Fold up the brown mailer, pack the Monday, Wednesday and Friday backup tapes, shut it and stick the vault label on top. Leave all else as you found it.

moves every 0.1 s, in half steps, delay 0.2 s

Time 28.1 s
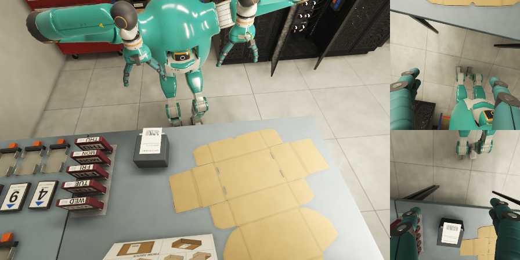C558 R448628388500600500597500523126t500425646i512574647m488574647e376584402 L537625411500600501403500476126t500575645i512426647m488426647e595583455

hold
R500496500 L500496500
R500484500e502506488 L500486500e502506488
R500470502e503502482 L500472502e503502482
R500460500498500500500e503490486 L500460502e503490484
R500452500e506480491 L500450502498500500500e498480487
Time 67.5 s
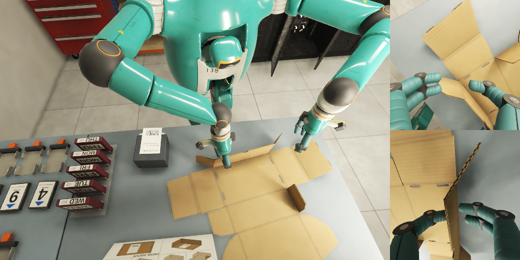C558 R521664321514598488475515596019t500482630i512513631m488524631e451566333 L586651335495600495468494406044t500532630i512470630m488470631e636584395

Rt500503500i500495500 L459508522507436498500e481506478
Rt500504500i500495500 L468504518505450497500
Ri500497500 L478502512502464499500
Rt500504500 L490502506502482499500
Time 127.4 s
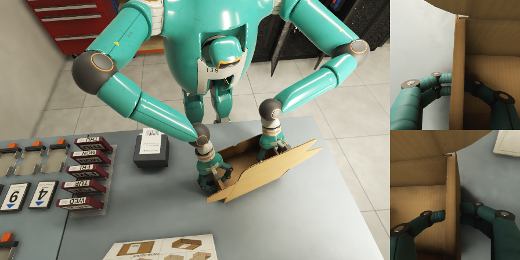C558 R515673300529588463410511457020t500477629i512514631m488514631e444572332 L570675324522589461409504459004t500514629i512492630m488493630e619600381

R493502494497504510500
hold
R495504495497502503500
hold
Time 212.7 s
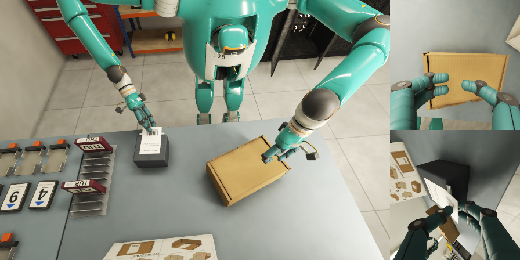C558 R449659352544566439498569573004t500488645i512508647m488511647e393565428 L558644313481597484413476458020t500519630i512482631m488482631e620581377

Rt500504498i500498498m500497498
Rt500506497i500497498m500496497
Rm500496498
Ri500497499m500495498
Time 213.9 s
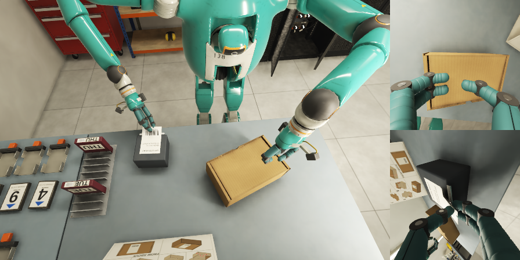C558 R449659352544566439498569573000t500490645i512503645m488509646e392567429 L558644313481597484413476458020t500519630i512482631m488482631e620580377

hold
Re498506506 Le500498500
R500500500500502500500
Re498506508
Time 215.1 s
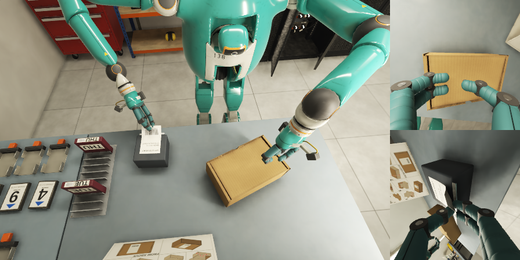C558 R449656352543566439498569573000t500491644i512503646m488507645e392567433 L558644313481597484413476458020t500519630i512482631m488482631e620581376

R500474492m500499499
R500474492t500503499m500498499
R500474494
R500472496
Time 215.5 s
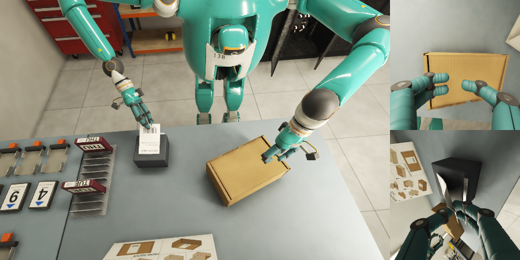C558 R449650350543566438499569572000t500491645i512503646m488508647e393563434 L558644314481597484413476458020t500519630i512482631m488482631e620581377

R498472496e501488512 Le498498500
R500472496e499492514
R498438492t500504499i500496499m500497499e496486532 Le487472513
R504464508t500503499e501494520 Le496516496
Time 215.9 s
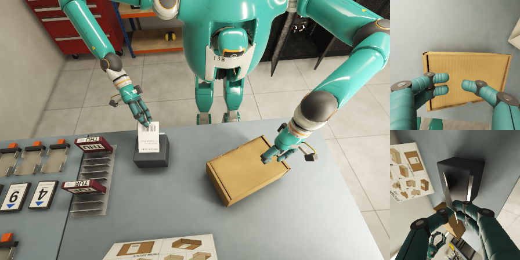C558 R449646350543567439499568574000t500491645i512503646m488508646e394560435 L558648315481597487413477457020t500519630i512482631m488482631e621584375

R527440489502494498500m500498499
R563420475498488498500
R590428465498486500500
R604458459500484500500
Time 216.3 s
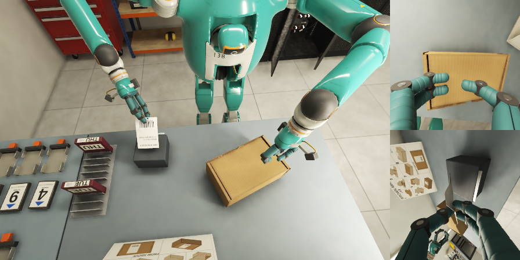C558 R451635348544567440498568574000t500491645i512503646m488508646e394557439 L558645314481597485413476457020t500519630i512482631m488482631e620582376

R613468450500482500500
R617478448500482500500e522542385
R617488450498482500500e534538384
R617496452498482500500e546538384
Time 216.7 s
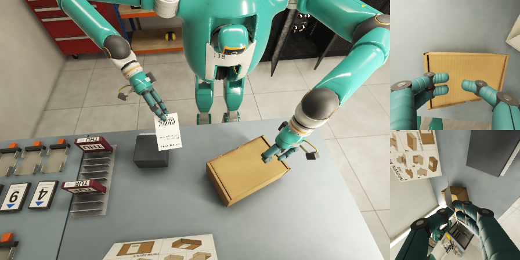C558 R472623339551566445489568572000t500491645i512503646m488508646e395563424 L558644314481597484413476458020t500519630i512482631m488482631e620581377

R613504452500484498500e556538391
R609514454500484498500
R602520457500484500500
R598524459498486500500
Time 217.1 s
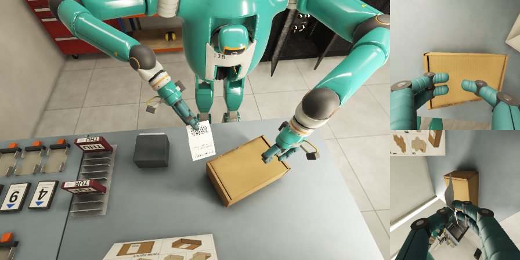C558 R498622329558566452480568570000t500491645i512503646m488508646e404571399 L558644314481597484413476458020t500519630i512482631m488482631e620581377

R592528461498486500500t500504498i500495497
R586532462500486500500i500494497m500497499
R574530468500490500500t500503499i500496498m500499500
R555524477500494500500
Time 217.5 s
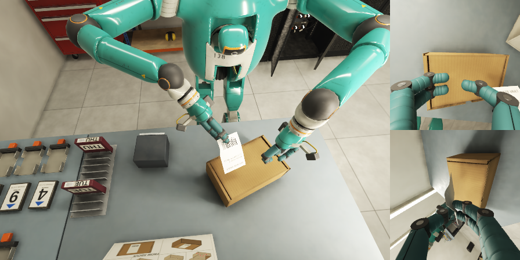C558 R519627320563566459472568567000t500491645i512503646m488508646e419579382 L558644314481597484413476458020t500519630i512482631m488482631e620581377

R531514488498496500500
R512506495
Rm500498499
R498500500
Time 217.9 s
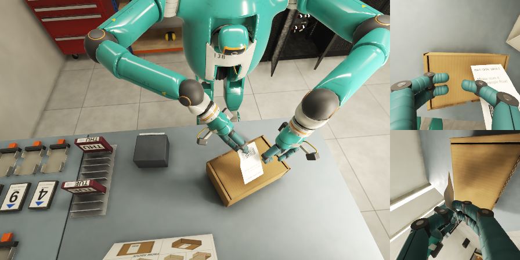C558 R532632315565566463467568566000t500491645i512503646m488509647e430584374 L558644313481597484413476458020t500519630i512482631m488482631e620581377

hold
hold
R500514502
R500530502498500498500
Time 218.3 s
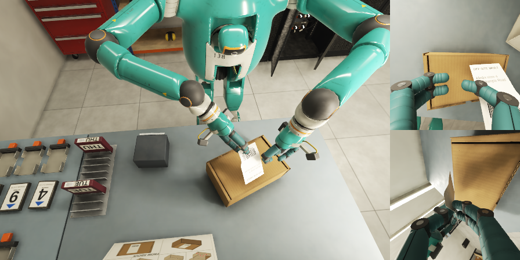C558 R532633315565566463467569565000t500491645i512503646m488508646e430584374 L558644314481597484413476458020t500519630i512482631m488482631e620581377

R498540504e498516502
R496538506496500498500 L496502498
R495534512 L481506489
R493532516496500498500 L461514480
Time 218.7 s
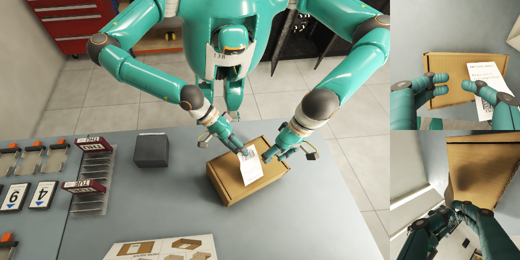C558 R532638315566565462468569565000t500491645i512503646m488508646e430587374 L558644314481597484413476458020t500519630i512482631m488482631e620581377

R491530516496500498500 L447520473
R491530514496500498500 L440522467
R495528512496500498500 L438522467500500498500
R495526510 L440524467
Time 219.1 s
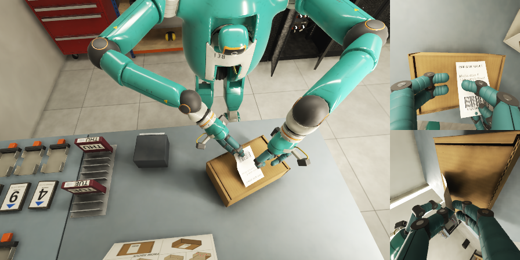C558 R531645318567563460469572563000t500491645i512503646m488508646e428591376 L551647310480597485413476458020t500519630i512482631m488482631e612583374

R498516506498500500500 L445526471
L455528476
L473528487
L486528497
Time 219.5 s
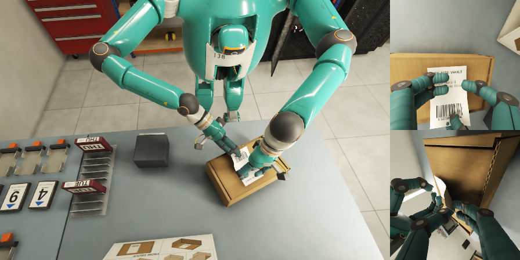C558 R529650320567562459470573561000t500491645i512503646m488508646e427596378 L538652303481597485413477457020t500519630i512482631m488482631e593587371

L489520511
L485510525
L482510535
Ri500493497m500497499 L480510535
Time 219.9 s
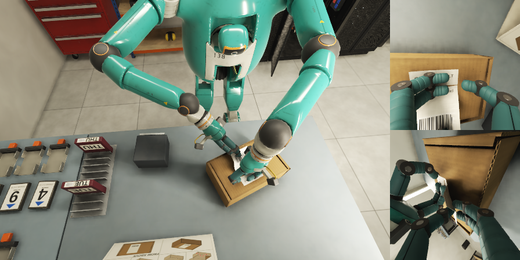C558 R530650320567562459470573561000t500491645i512503646m488508646e427596378 L534656301481597485413476457019t500519630i512483630m488483629e587590371

Rt500501499i500495498m500499500 L489510521m500497503
Rt500502499i500494497 L493510512m500496503
Ri500493497m500499500 L498508506i500499501m500496503
Rt500504498i500492496 Lm500496503
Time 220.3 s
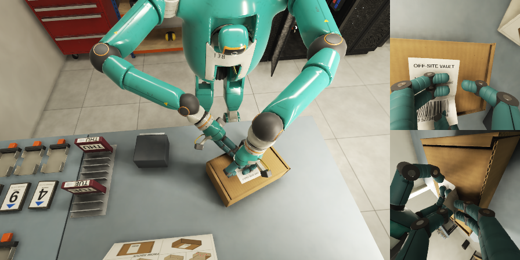C558 R530651320567562459469573561000t500491645i512506647m488506645e427596378 L531657307482597485412477458019t500519630i512483630m488484629e590589371

Ri500491496m500498499 Li500498501
Lm500495503
R500500500500500500500i500490495 Lm500495504
hold
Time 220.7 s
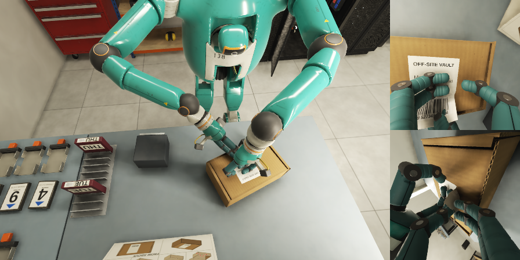C558 R530651320567562459470573561000t500491645i512506647m488505646e427596378 L531657307482597485412477458019t500519630i512483630m488484630e590589371

Li500498502m500495504
hold
Ri500491496 Lm500494504
Rt500501500i500496499
Rt500499500i500501500m500501500
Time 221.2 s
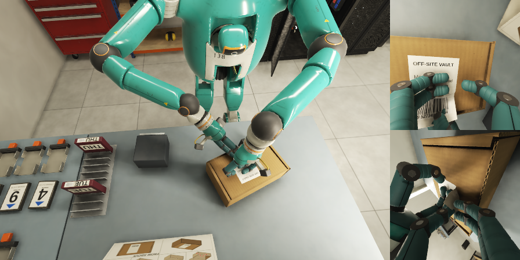C558 R530651320567562459469573561000t500491645i512506647m488505645e427596378 L531656307482597485412477458020t500519630i512482631m488483630e591589371

Rt500498500i500502500m500502500
Rt500497500i500503500m500504500 Lm500494504
Rt500496500i500504500m500505500
Rt500493500i500511500m500508501 Lm500493504
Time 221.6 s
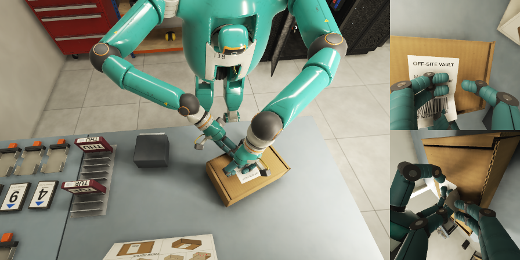C558 R530651320567562459470573561000t500490645i512507647m488506645e427596378 L530656307481597485412477458020t500519630i512482631m488483630e591589371

Ri500512499m500508501
Ri500511500
Ri500509500m500504500 Li500499501
Rm500502500 Lm500492504
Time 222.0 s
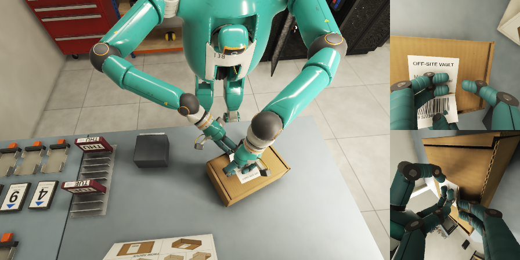C558 R530651320567562459470573561015t500483645i512515646m488514646e427596378 L530656307481597485413477458020t500519630i512482631m488483630e591589371

R496500506502500500500i500506501
R493498512504500502500
R491498516506500502500
R491496520506500502500i500504501m500498500
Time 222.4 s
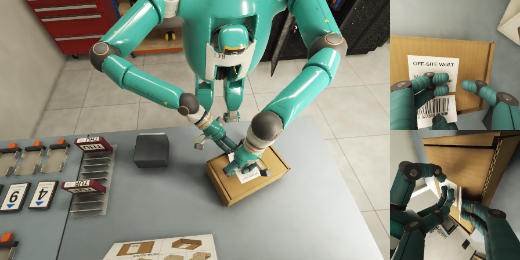C558 R529650320567562460469573561019t500482645i512519646m488517646e427596378 L530656307481597485413477458020t500519630i512482631m488483630e591589371

R491494524508498502500 Lm500491504
R487494521510500505500i500499501
R491496518510500505500i500496500
R493498516508500504500 Li500499500
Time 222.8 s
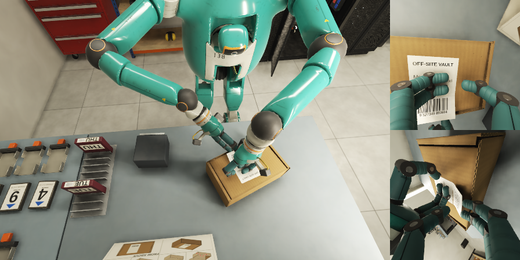C558 R527649325566566463468569565020t500482645i512522647m488517647e425593379 L530656307481597485413477458020t500519630i512482631m488482631e591589371

R495498510506500502500
R498500504i500498500
hold
hold
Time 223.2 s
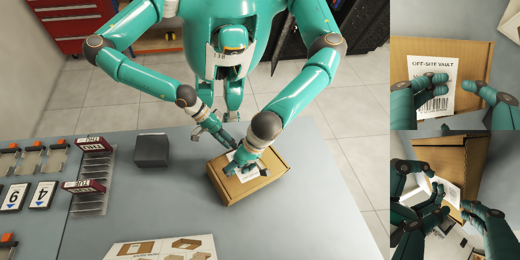C558 R526649328564569466466565568018t500482645i512518647m488517647e424590379 L530656307481597485413477458021t500519630i512482631m488482630e590589371

hold
Re504478494
Re511452489
Re515440487
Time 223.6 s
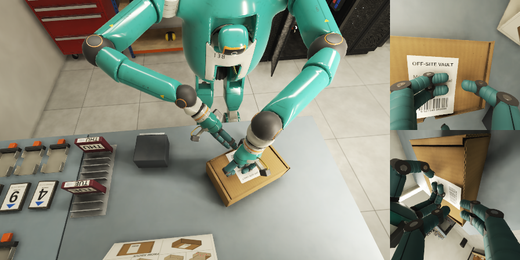C558 R526649328564569466466565569017t500482645i512517647m488517647e424590379 L530656307481597485413477458021t500519630i512481631m488482630e591589371

R500500500e519440487
Re523444487 Li500500501
Re525446489 Li500500501
R500502500e527450489 Li500501500
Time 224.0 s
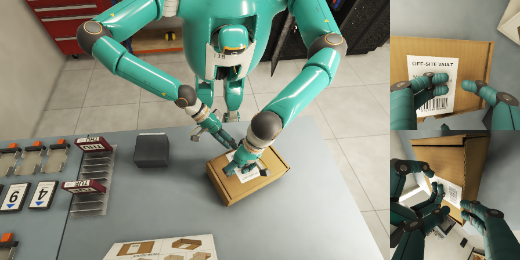C558 R526649327564569466467565568017t500482645i512517647m488517647e427579376 L530656307481597485413477458021t500519630i512481631m488482630e591589371

Re526454491 Li500500499
Li500500499
Re522468495
R500502500502500502500
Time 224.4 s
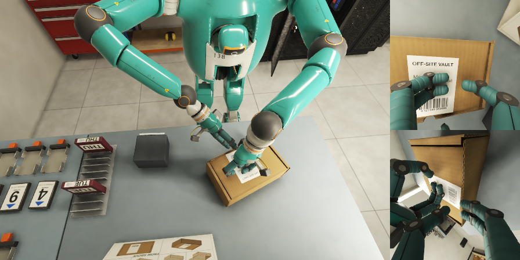C558 R526649327564569466467565568017t500482645i512517647m488517647e432569374 L530656307481597485413477457020t500519630i512482630m488482630e591589371

Re520472495 Li500500501
Re514482497
Re512484497
R500500500e512484499
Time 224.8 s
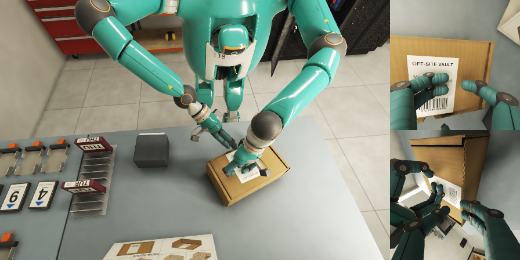C558 R526649327564569466466564569017t500482645i512517647m488517647e436563374 L530656307481597485413477457020t500519630i512482630m488482630e590589371

Re510488499
Lm500492505
R500502500e508490498
Re510488499
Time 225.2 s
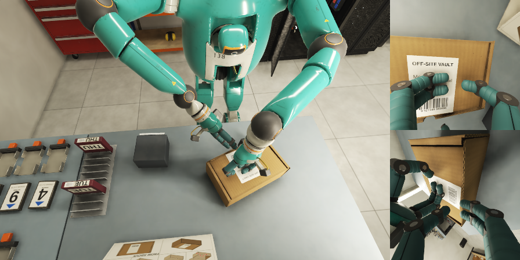C558 R526649327564569466466565569017t500482645i512517647m488517647e438560373 L530656307481597485413477458020t500519630i512482631m488482630e590589371

hold
Re508492498
hold
R500502500e508492498 Lm500493505
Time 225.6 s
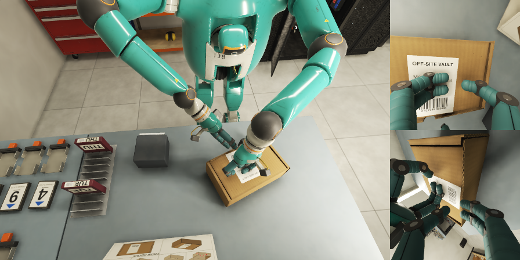C558 R526649328564569466466565569017t500482645i512517647m488517647e440558373 L530656307481597485413477457020t500519630i512482631m488482630e591589371

Re508492500
hold
Re508492500
R498502500
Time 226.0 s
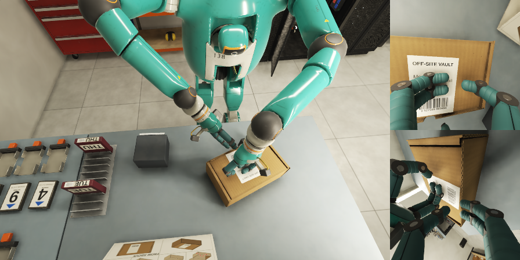C558 R526649328564569466466565568017t500482645i512517647m488517647e442557373 L530656307481597485413477457020t500519630i512482631m488482631e591589371

R482492493510498505500
R461484486519498511500
R443472475527498515500e497462516
R432464466533500516500e497468514 Lm500492504
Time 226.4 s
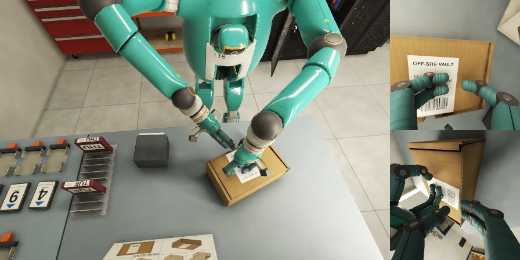C558 R523648327562572470464561571017t500482645i512517647m488517647e442555373 L530656307481597485413477457020t500519630i512482631m488482631e590589371

R422458456535500518500e504476508 L495510512
R422450450535500518500e510490501 L489512525
R425448448533500518500e518504491 L484512535
R425450448533500518500e527520479 L482512537500498502500
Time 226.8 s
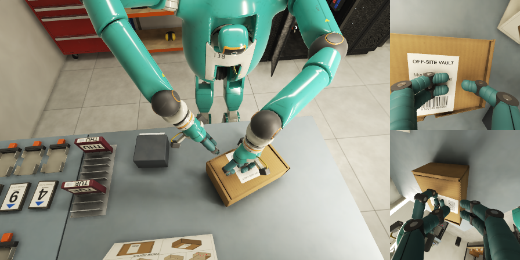C558 R508640319553584489458538583017t500482645i512517647m488517647e442548376 L530656309481597485413477457020t500519630i512482631m488482631e591589371

R436460457529498514500e527534475 L488512539
R450468465523498511500e523538475 L498512540
R471478480514500507500e515526485 L517510525m500493504
R488494493 L534510506
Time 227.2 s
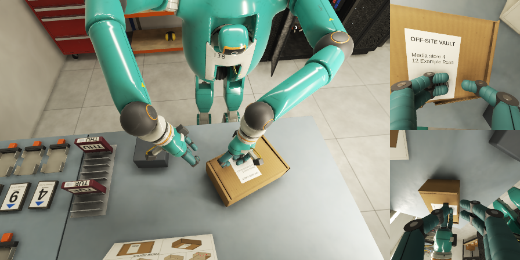C558 R493630310544590508455514588017t500482645i512517647m488517647e447552373 L527657316481597485413476457021t500519630i512482631m488481631e594588371

L539508484
L536508466
L532508454
L529510451
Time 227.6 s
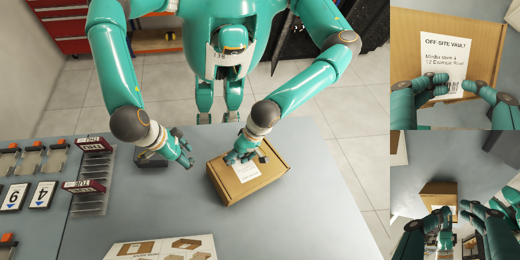C558 R490628309542590512455509589017t500482645i512517647m488517647e448555371 L532657316481597485413476457020t500519630i512482631m488482631e600588371

R500502498 L521510451
L512510453
L492510458
L470512468m500494505
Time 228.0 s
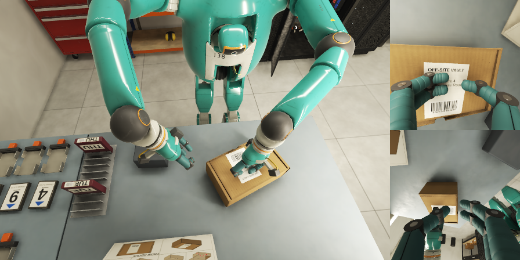C558 R491628309542590512455509589017t500482645i512517647m488517647e449555371 L536656306481597485413476456021t500519630i512482631m488481631e596589371

L457512484m500496505
L452514497498500500500m500498504
L457514516
L464514534m500499504
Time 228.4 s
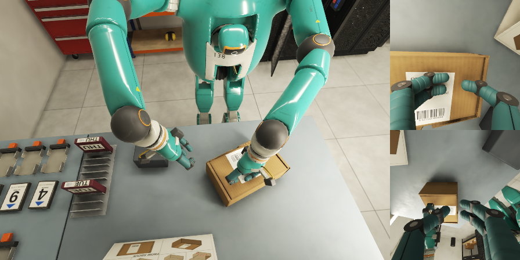C558 R491628308542590512455509589017t500482645i512517647m488517647e449555371 L531656301481597485413477456022t500519630i512482631m488479631e583590371

L472514547
L475512551
L478510547
L478510543
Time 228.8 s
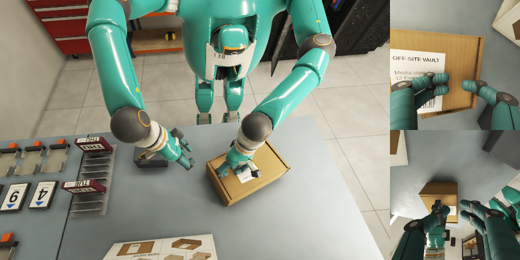C558 R491628308542590512455509589017t500482645i512517647m488517647e449555371 L524657308482597485413477457020t500519630i512482631m488483631e583589371

L486510529
Lm500495503
Lm500494503
hold
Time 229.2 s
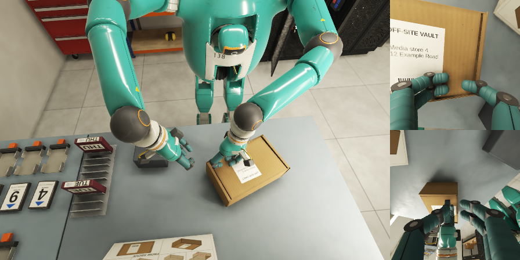C558 R491628308542590512455509589017t500482645i512517647m488517647e448555371 L520657314481597484413476457020t500519630i512482631m488483631e587588371

Rt500497500i500502500m500503500 L500508504t500502500i500498500m500492503
Rt500489500i500511500m500511500 L502490506t500511501i500489500m500482502
Rt500481500i500519500m500519500 L508468508t500516503i500481506m500469506
Rt500476500i500525500m500525500 L527444515t500518511i500479515m500463513
Rt500478500i500523500m500523500 L545434528t500520515i500483513m500484511
L564432541t500514511m500497507
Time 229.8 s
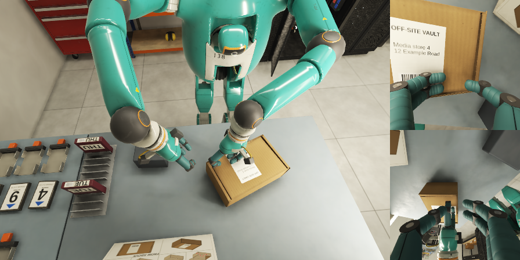C558 R490628308542590512455509589036t500473645i512525647m488525647e448555371 L521654315481597485413477457040t500528631i512473632m488468635e589586370

L576432548i500493503m500505503
L582434550
L581436550
L568448544t500501500
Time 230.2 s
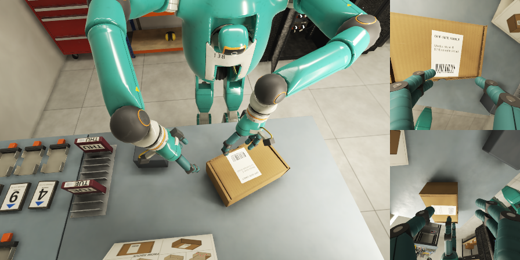C558 R491628308542590512455509589078t500452646i512547647m488547647e448555371 L533639323481597484413476457077t500547645i512456645m488451646e607577373

L550462531i500499500
L527478517
L510492507502500500500
hold
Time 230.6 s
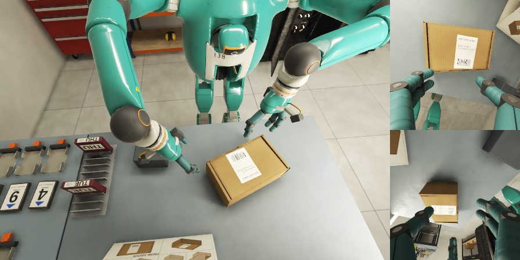C558 R491628308542590512455509589080t500451645i512548647m488548647e448555371 L548627333481597484413476457079t500549645i512453646m488452647e623570379

hold
hold
hold
hold
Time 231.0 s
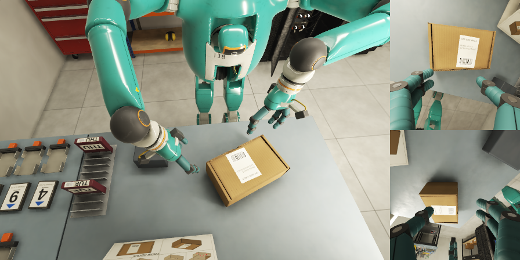C558 R490628308542590512455509589080t500451645i512548647m488548647e448555371 L549626334481597484413476457080t500549646i512452646m488452647e625569380

hold
hold
hold
hold
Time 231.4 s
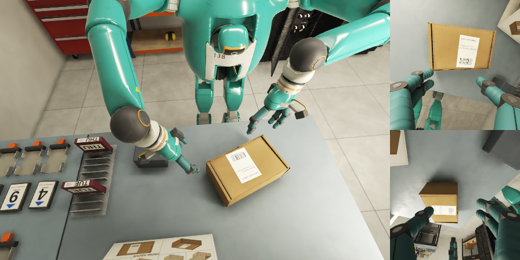C558 R491628308542590512455509589080t500451645i512548647m488548647e449555371 L549626334481597484413476457080t500549646i512452646m488452647e625569380

hold
hold
hold
hold
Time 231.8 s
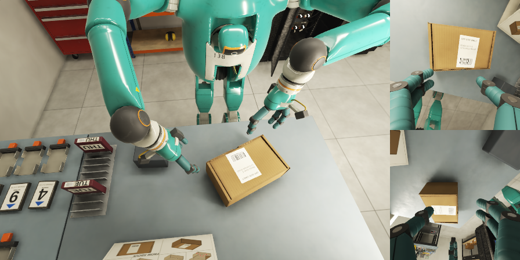C558 R491628308542590512455509589080t500451645i512548647m488548647e449555371 L549626334481597484413476457080t500549646i512452646m488452647e625569380

done
